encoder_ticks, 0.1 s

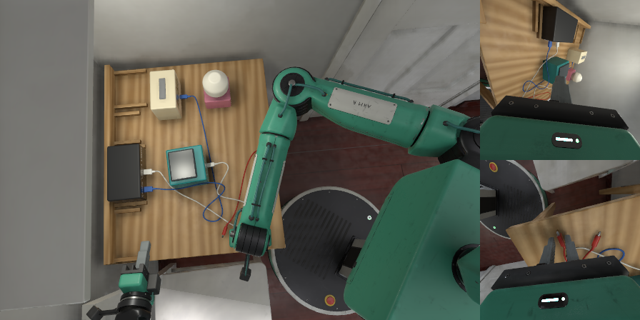R joints 78 -2 -99 102 77 -84 -16, 380 144 24, -1 0 -100, 85 52 -1, 21. L joints 46 71 -44 113 103 -46 62, 594 290 205, 47 -68 -56, 32 -46 83, 0. Torso joints 561. Base. Camera 415 134 977, 11 -19 -98, -87 -50 0
2939,2026,919,3212,2922,1092,1871,21,2571,2861,1551,3330,3220,1520,2749,0,561,0,0,2048

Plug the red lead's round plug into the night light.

2943,2028,925,3217,2925,1090,1875,21,2571,2861,1551,3331,3220,1521,2749,0,561,0,0,2048
